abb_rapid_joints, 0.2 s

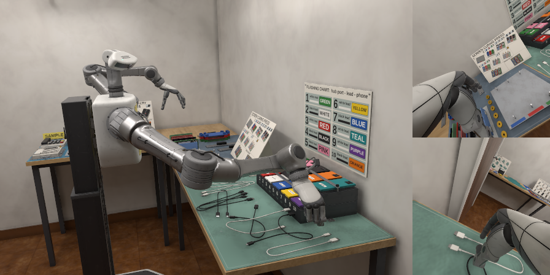R joints 42 66 -47 83 42 -93 120, 660 -609 66, 14 3 -99, -7 -100 -4, 6, tips 17 35 122, 18 67 124, 7 47 80, -11 43 71. L joints 77 139 -73 129 -70 52 -170, 356 448 333, 0 0 -100, -100 0 0, 104, tips 9 10 133, 25 -112 135, 6 -113 135, -11 -113 131. Torso joints 712. Base. Camera 86 -1536 633, 22 95 -24, 97 -24 -5
T_ROB_R: MoveAbsJ [42.0,65.7,-47.1,83.2,42.4,-92.6,120.3], vmax, fine, tool0;
T_ROB_R: g_MoveTo 6.3;
T_ROB_R: Set_thumb [17.1,34.8,122.0];
T_ROB_R: Set_index [18.2,67.3,123.6];
T_ROB_R: Set_middle [6.8,47.3,79.9];
T_ROB_R: Set_ring [-10.6,43.1,71.2];
T_ROB_L: MoveAbsJ [77.1,138.8,-72.7,128.8,-70.1,51.5,-169.6], vmax, fine, tool0;
T_ROB_L: g_MoveTo 103.7;
T_ROB_L: Set_thumb [8.8,9.9,133.1];
T_ROB_L: Set_index [24.9,-112.4,134.8];
T_ROB_L: Set_middle [6.5,-112.6,135.3];
T_ROB_L: Set_ring [-11.4,-113.2,131.3];
Set_torso [712.3];
Set_base [0.0,0.0,0.0];

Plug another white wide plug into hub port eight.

T_ROB_R: MoveAbsJ [42.3,64.3,-48.2,76.9,40.8,-88.5,117.8], vmax, fine, tool0;
T_ROB_R: g_MoveTo 6.1;
T_ROB_R: Set_thumb [17.0,34.9,122.0];
T_ROB_R: Set_index [18.1,66.7,123.5];
T_ROB_R: Set_middle [6.7,47.5,80.2];
T_ROB_R: Set_ring [-10.7,43.1,71.3];
T_ROB_L: MoveAbsJ [77.1,138.8,-72.7,128.8,-70.1,51.6,-169.7], vmax, fine, tool0;
